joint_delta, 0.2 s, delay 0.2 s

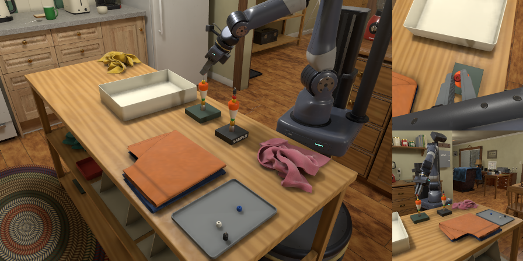R joints 47 10 102 -24 40 -137, 320 -362 200, 14 -54 -83, -97 -25 0, 14. Torso joints 439. Base. Camera 1227 318 621, -67 -53 -52, -62 78 0

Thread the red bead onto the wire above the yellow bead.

R500509510490482512495 B500500500
